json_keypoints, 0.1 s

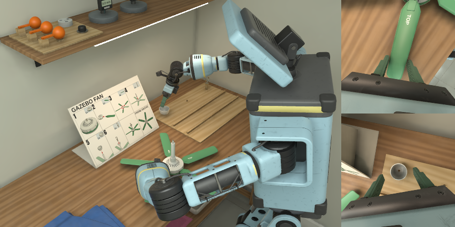R 593 -442 95, 31 1 -95, 4 -100 0, 79. L 440 156 27, 11 -32 -94, -99 8 -14, 48. Base. Camera 81 1058 1098, 25 -79 -57, -95 -31 0
{"right": {"points": [556.0, -442.8, 208.7, 591.2, -392.4, 94.5, 594.7, -491.2, 94.7]}, "left": {"points": [427.1, 195.1, 139.7, 406.2, 159.0, 22.1, 473.4, 153.2, 31.7]}, "base": [0.0, 0.0, 0.000]}

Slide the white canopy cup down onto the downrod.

{"right": {"points": [557.8, -443.2, 206.5, 594.0, -393.1, 92.5, 597.3, -491.9, 92.9]}, "left": {"points": [426.8, 195.1, 139.6, 405.9, 159.0, 22.1, 473.1, 153.2, 31.7]}, "base": [0.0, 0.1, 0.000]}
